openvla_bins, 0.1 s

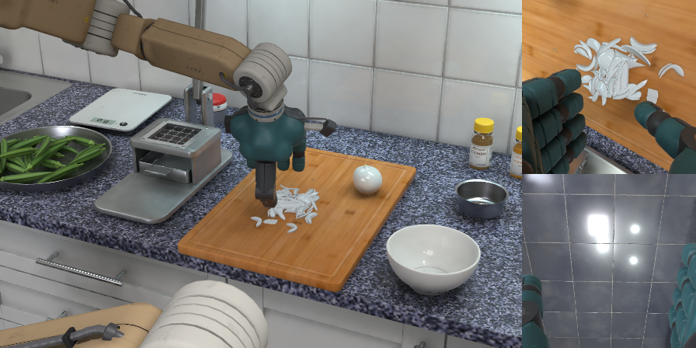R -34 349 657, 1 89 46, 42 -42 80, 156, tips 0 -96 181, 43 93 184, 14 93 184, -14 93 184, -43 93 184. L 21 6 1552, 7 62 78, -14 78 -61, 60, tips 0 44 180, 43 -41 183, 14 -41 183, -14 -41 183, -43 -41 183. Camera 1719, -2 -89 -46

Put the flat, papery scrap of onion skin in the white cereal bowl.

128 128 128 128 128 128 255 128 128 128 128 128 128 128 128 128 128 128 128 128 128 128 128 129 129 129 129 129 98 128 128 128 128 128 128 128 128 128 128 128 128 128 128 128
